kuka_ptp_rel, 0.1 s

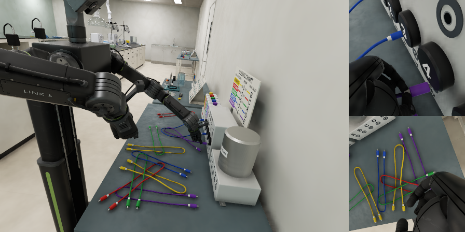R joints 26 110 -34 129 138 -57 73, 326 -253 364, -24 92 -32, 43 -19 -88, 11, tips 14 23 91, 15 56 92, 5 37 62, -8 34 55, -18 33 50. L joints 55 19 -79 57 29 -72 151, 635 181 40, 44 -25 -86, -1 -96 27, 0, tips 14 -39 90, 15 -53 92, 5 -38 53, -8 -36 47, -18 -35 43. Torso joints 876. Base. Camera 470 -755 628, -1 91 -41, 99 5 9

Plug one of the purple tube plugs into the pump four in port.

R: PTP_REL {A1 -0.09, A2 -0.10, A3 0.13, A4 -0.04, A5 -0.08, A6 -0.04, A7 0.11}
L: PTP_REL {A1 0.00, A2 -0.06, A3 0.03, A4 -0.17, A5 0.02, A6 0.08, A7 -0.07}
L: SET_thumb({thumb_x 0.1, thumb_y -1.1, thumb_z -1.0})
L: SET_index({index_x 0.1, index_y 1.0, index_z -1.0})
